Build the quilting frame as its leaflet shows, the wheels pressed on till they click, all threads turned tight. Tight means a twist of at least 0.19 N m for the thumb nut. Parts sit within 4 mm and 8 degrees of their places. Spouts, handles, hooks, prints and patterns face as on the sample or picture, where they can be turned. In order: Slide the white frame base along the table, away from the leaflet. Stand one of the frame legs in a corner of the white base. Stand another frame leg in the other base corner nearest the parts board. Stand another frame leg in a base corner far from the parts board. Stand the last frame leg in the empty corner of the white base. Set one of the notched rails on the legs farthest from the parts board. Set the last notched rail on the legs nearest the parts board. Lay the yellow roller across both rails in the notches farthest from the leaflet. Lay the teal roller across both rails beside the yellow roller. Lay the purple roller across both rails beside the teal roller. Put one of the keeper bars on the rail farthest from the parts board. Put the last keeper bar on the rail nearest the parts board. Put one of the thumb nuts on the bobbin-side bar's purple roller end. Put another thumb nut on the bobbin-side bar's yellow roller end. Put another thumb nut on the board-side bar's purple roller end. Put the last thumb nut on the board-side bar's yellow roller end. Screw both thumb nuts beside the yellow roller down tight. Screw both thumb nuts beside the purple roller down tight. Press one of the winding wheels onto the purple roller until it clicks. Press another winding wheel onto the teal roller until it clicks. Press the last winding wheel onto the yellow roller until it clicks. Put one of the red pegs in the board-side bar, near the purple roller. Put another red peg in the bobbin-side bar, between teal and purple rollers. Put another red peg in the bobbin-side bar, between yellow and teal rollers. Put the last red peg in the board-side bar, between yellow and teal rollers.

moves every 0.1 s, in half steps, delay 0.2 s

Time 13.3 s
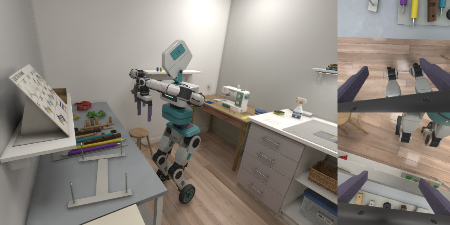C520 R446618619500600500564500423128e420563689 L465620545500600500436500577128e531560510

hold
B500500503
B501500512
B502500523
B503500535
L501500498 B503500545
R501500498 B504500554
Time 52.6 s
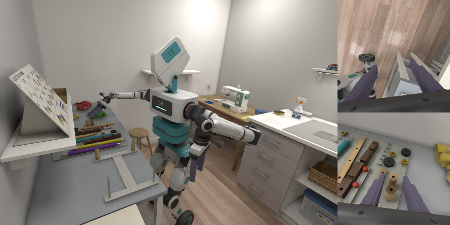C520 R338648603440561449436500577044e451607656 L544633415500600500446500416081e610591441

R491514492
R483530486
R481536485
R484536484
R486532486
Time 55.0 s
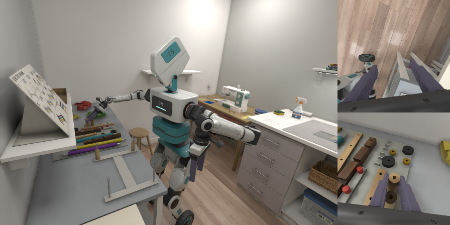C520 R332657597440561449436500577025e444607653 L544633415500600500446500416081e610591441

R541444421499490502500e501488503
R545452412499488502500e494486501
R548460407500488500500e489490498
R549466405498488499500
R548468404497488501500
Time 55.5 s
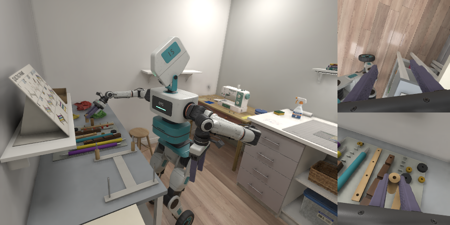C520 R341641578444561444429499571025e444603654 L544633415500600500446500416081e610591441

R549472405499486502500
R549474405500486500500e465490484
R549476405498488499500
R549476405498488499500
R552478405500486500500
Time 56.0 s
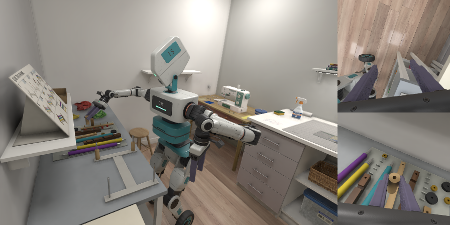C520 R355633552451561438422500562025e437599652 L544633415500600500446500416081e610591441

R552478405499486502500
R552480405499486502500
R552480405500486500500
R553482403500486500500
R553484403498486499500
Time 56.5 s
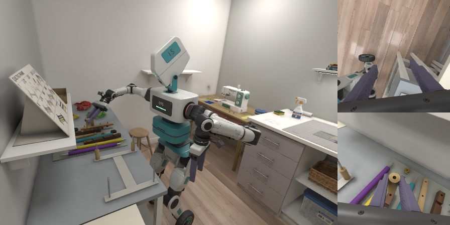C520 R369627526458560432415499552025e423591644 L544633415500600500446500416081e610591441

R552484405498488499500
R552484405500488500500e449456425
R552486405500486500500e455454419
R552486405499486502500e462458417
R554488406499486502500e468464411
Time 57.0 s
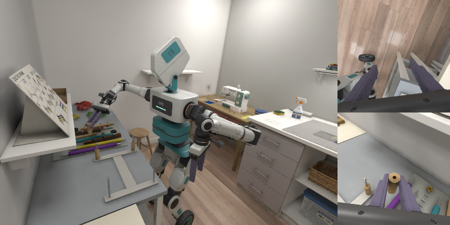C520 R383623499467561428409500541025e408580625 L544633415500600500446500416081e610591441

R554488406500488500500e473470407
R555488407500488500500e480474404
R557488405500488500500e488474400
R555490404498486499500e494478405
R554492406498486499500e502482405
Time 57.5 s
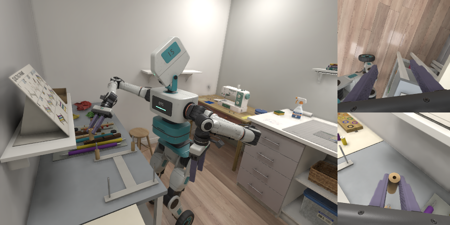C520 R398619473476561424405499530025e399570599 L544633415500600500446500416081e610591441

R554494409500488500500e507488404
R555494407499488502500e513490405
R555496407499488502500e519492407
R555496407500488500500e524498407
R555498407500490500500e530502409
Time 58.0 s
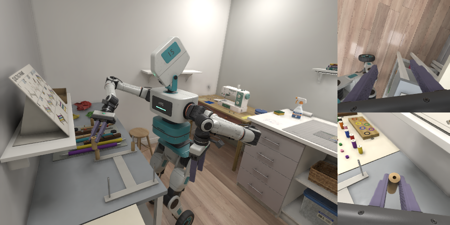C520 R413618446485561422402499518025e400565572 L544633415500600500446500416081e610591441

R557502408498490499500e535506413
R557504408498490499500e540510416
R556506410500490500500e546512418
R558512414500490500500
R558518418499490502500
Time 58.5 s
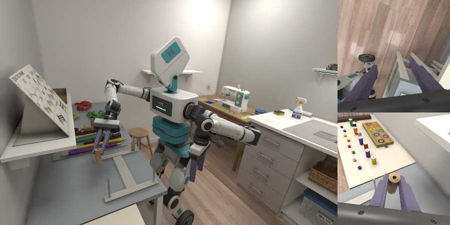C520 R429618420494562421400500508025e409565547 L544633415500600500446500416081e610591441

R553526429499492502500
R538530458500494500500
R524532485498496499500
R509520497
hold
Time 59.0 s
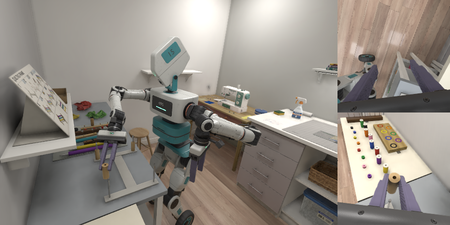C520 R443625403500562422400500500025e422572528 L545633415500600500446500416081e610591441

R499502502
hold
R498500503
R497502515
R495504525
R493504529
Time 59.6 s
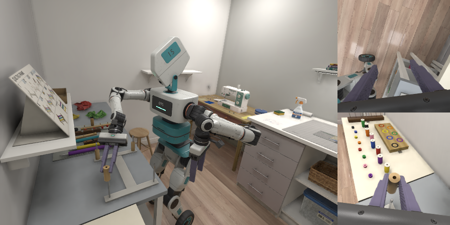C520 R444627403500561421400500500025e422574528 L544633415500600500446500416081e610591441

R495506525502498501500
R497510515
R499512504
R500514500
R500514500
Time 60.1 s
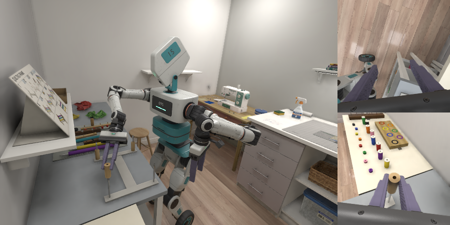C520 R443628409500562421400500499025e418573532 L544633415500600500446500416081e610591441

hold
hold
R498500499
hold
hold
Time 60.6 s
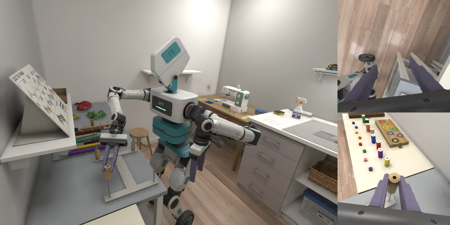C520 R443631409501562421400500499025e418574532 L544633415500600500446500416081e610591441

R500506500e503494499
R501512498500502500500
R501516498
R500516500
hold
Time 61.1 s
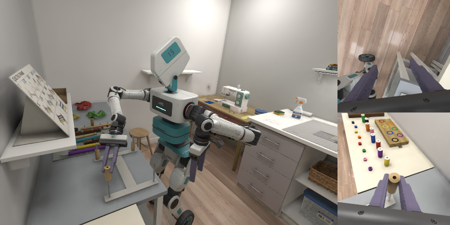C520 R443632409500562421400500500025e418574531 L544633415500600500446500416081e610591441

hold
R500508500
hold
R500508500500500500500
R499508502498500496500
R498508503494500494500
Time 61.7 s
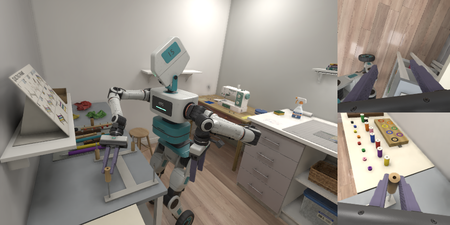C520 R443633409500561421400500500025e418575531 L544633415500600500446500416081e610591441

R498508499505500496500
R501510496516500501500
R504508498508500510500
R504498501493500514500e507484497
R501498503492500504500
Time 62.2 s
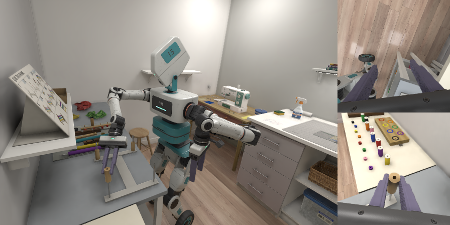C520 R443635409501564423400502500025e419575531 L544633415500600500446500416081e610591441

R497498501499500494500
R498498499501498491500
hold
R500500500500500500500
hold
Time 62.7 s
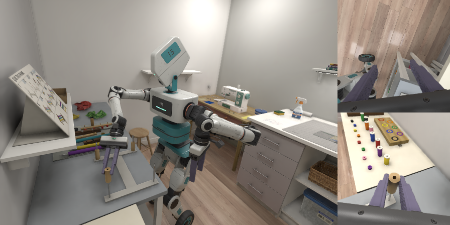C520 R443634409500562421400500500025e419573531 L544633415500600500446500416081e610591441

R500504500
R500518500
R500536500
R500554500
R500564500e502538489
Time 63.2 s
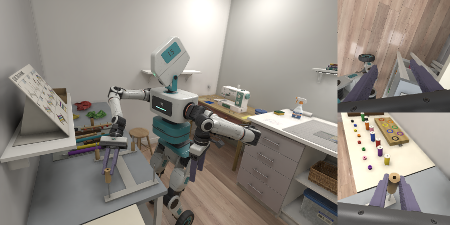C520 R443636409500562421400500500025e419574531 L544633415500600500446500416081e610591441

R500566500e504538491
R500562500
R500554500
R500540500
R500528500
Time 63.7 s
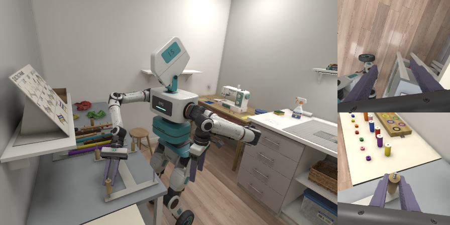C520 R443653409500562421400500500025e419585529 L545633415500600500446500416081e610591441

R502522501
R502512501
hold
hold
R500502500500500500519
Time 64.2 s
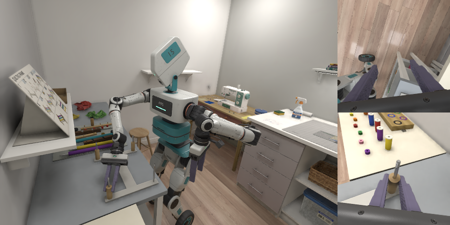C520 R443660409500562421400500500025e420591528 L544633415500600500446500416081e610591441

hold
hold
hold
hold
hold
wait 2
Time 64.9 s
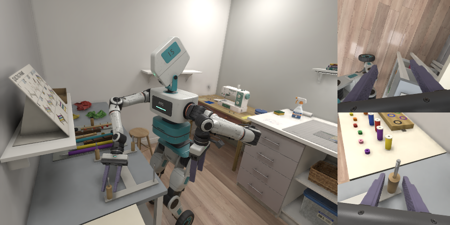C520 R443660409500562421400500500044e420591528 L544633415500600500446500416081e610591441

R500470500
R500438500e496450502 Le500500500
R500414500e498432503
R496404502e497426512
R486404517504502498500
R472414534505504496500
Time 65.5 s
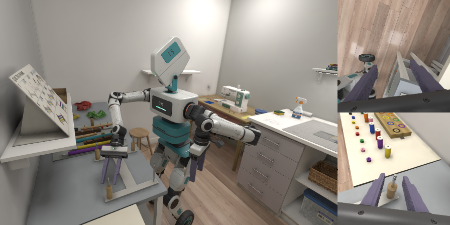C520 R443646409500562421400500500044e419582529 L544633415500600500446500416081e610591441

R458434556506504494500
R448454574507504493500
R444466583508504491500e456468579
R445474588510504492500e460472584
R444480590510504492500e463482586
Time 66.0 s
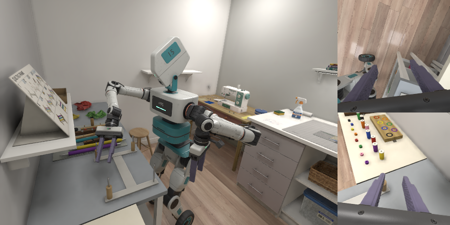C520 R433627423500565424400505504044e412567542 L544633415500600500446500416081e610591441

R445486593510506492500
R445490593512506493500
R446492594512506493500
R445496596512506493500
R445498596513506495500
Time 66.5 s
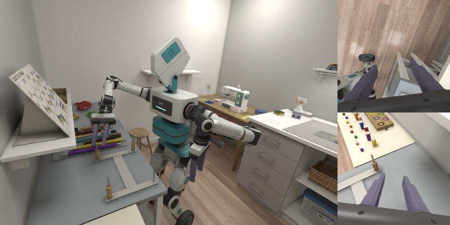C520 R418622449501572430401511509044e402562566 L544633415500600500446500416081e610591441

R447500597513506495500e494506580
R447502597513506495500e498506581
R447504597513508495500
R447506597514508493500
R448506598514508493500
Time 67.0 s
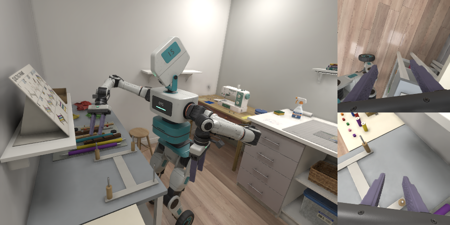C520 R404621475502579438402515516044e399564590 L544633415500600500446500416081e610591441

R447506600513508495500
R450508599515506496500
R448510598515506496500e516512554
R448510598515508496500
R450510599517508497500
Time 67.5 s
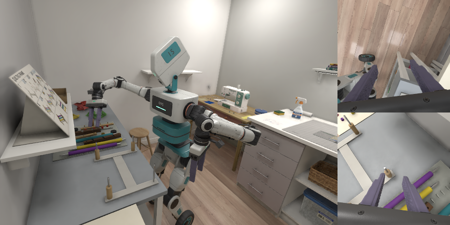C520 R390622502503586448405518525044e402570609 L544633415500600500446500416081e610591441

R450512599517508497500
R450514599517510497500
R453516598517508497500
R453516598517508497500
R451516597517508497500
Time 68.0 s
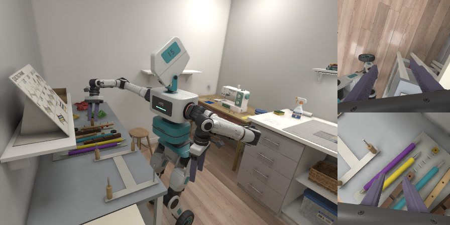C520 R376625530502592460408517535044e407575622 L544633415500600500446500416081e610591441

R450518599516508498500
R453520598517508500500
R455522600517508500500e510504514
R453522598517508500500
R454522597516508501500
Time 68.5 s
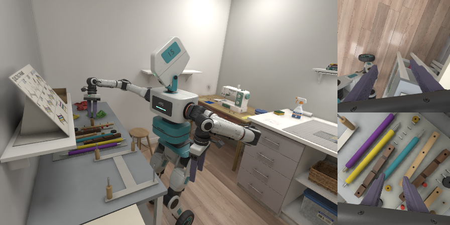C520 R364630557502597474411514544044e411580629 L544633415500600500446500416081e610591441

R456526598516508501500
R456528598516506501500
R455532595514506500500
R456536594514506500500
R460540589515506503500
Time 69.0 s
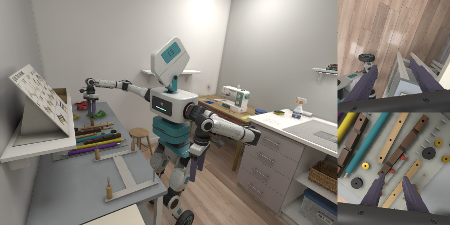C520 R351637584501599488414507551044e413582633 L544633415500600500446500416081e610591441

R465542577515506503500
R475542555511504502500
R485538533508502503500
R493522517
hold
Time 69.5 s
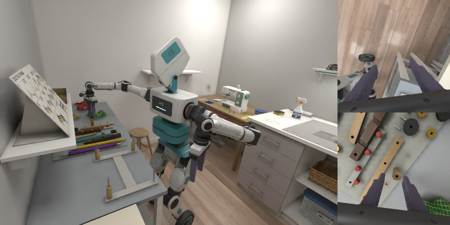C520 R342648604500600499417501555044e412583632 L544633415500600500446500416081e610591441

hold
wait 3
R499500497
hold
hold
hold
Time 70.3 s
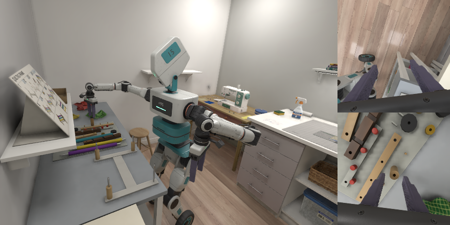C520 R342650605499600500417500556044e412584632 L544633415500600500446500416081e610591441

R497522501
R496544499500498500500
R497550501
R498544499
R500534500e497498493
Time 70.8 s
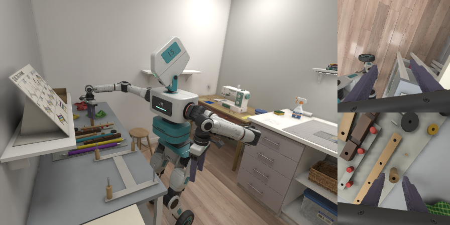C520 R341656605500600500416500555044e412584632 L544633415500600500446500416081e610591441

R500524500
R498512499
hold
hold
hold
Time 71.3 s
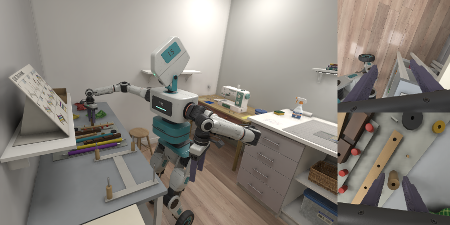C520 R341663605500600500416500555044e411584631 L544633415500600500446500416081e610591441

R502500501500500500472
hold
hold
hold
hold
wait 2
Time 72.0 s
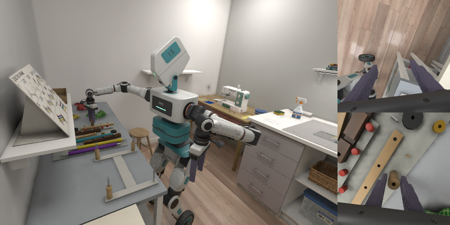C520 R341663605499600500416500555026e411585631 L544633415500600500446500416081e610591441

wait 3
R501472498
R506444492501502498500
R523436470502504497500
R541442443502506497500
R549450427502508497500
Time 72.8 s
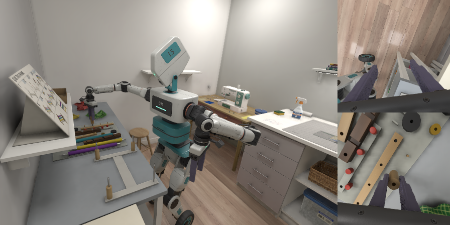C520 R342656604500600500417500556025e412584631 L544633415500600500446500416081e610591441

R552458419502510494500
R554466413502510494500
R554472413501510496500
R554474413501510496500e487478477
R552476412501510496500e480470465
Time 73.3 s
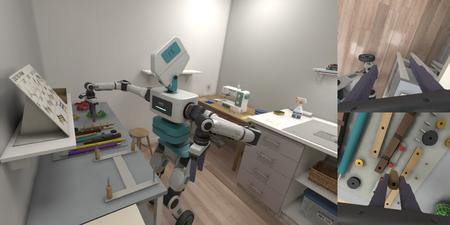C520 R356643582503600503422501562025e411582630 L544633415500600500446500416081e610591441

R552478409501510498500e481472463
R552480409501510498500e480474458
R552480409499510497500e479476452
R550482408498510499500e481472449
R550484408500510500500
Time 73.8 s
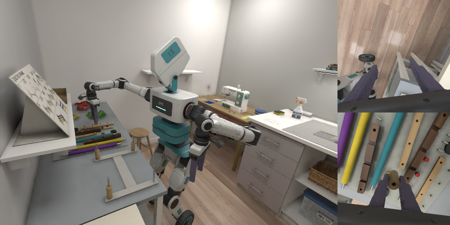C520 R370637558505600504428501570025e406575621 L544633415500600500446500416081e610591441

R549482410500510500500
R546486413500510500500
R543488418498510499500
R535490434498508499500
R525492452
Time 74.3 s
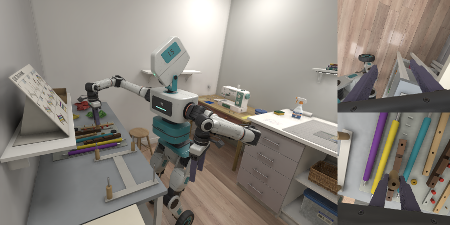C520 R384633533506600504435500576025e401567604 L544633415500600500446500416081e610591441

R512496475499502502500
R503500492
hold
hold
hold
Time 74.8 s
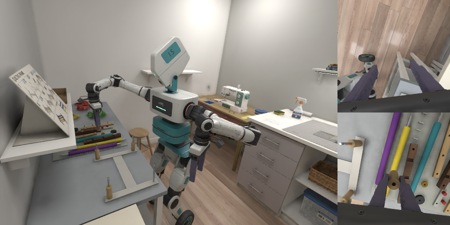C520 R388632524505600503438501578025e400565595 L544633415500600500446500416081e610591441

hold
hold
R499500502
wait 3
B499500503
B495500513
B489500527
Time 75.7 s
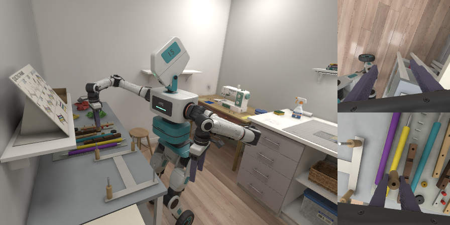C520 R388632524505600503438501578025e400565596 L544633415500600500446500416081e610591441

R503498499 L504500501 B484499540
B479499552
R501500498 B475499561
L502500501 B473499567
R503498499 B472498571
